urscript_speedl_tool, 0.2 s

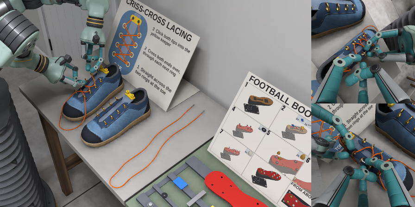R -268 901 1050, 71 65 25, -32 63 -71, 18, tips 0 24 114, 12 7 146, -12 7 147. L -242 867 1079, -18 84 -51, -69 -47 -55, 21, tips 0 -28 101, 12 -7 147, -11 -7 146. Base. Camera 1000, 0 70 72, 100 0 0

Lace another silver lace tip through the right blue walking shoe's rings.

speedl(in_tool([0.001, 0.006, 0.010, 0.00, 0.00, 0.00]), a=5) # right
rq_move(221) # right
set_thumb([0.000, 0.000, 0.000]) # right
set_index([0.000, 0.000, 0.000]) # right
set_middle([0.000, 0.000, 0.000]) # right
speedl(in_tool([0.000, 0.000, 0.000, 0.00, 0.00, 0.00]), a=5) # left
rq_move(217) # left
set_thumb([0.000, 0.000, 0.000]) # left
set_index([0.000, 0.000, 0.000]) # left
set_middle([0.000, 0.000, 0.000]) # left
set_base([0.000, 0.000, 0.00])
